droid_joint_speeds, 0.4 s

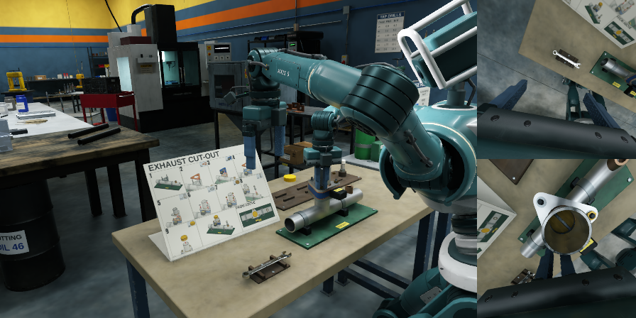R joints 105 12 -98 104 -77 81 -42, 364 27 153, 0 1 -100, -74 -67 -1, 14. L joints -5 121 26 106 126 -99 27, 352 371 336, 0 0 -100, 0 -100 0, 110. Torso joints 376. Base. Camera -58 1002 554, 59 -76 -28, -80 -60 -4

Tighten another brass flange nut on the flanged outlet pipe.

[0.14, -0.04, -0.14, -0.03, 0.12, -0.13, 1.89, 0.91, 0.00, 0.00, 0.00, 0.00, 0.00, 0.00, 0.00, 0.00, -0.001, 0.000, 0.000, 0.000]
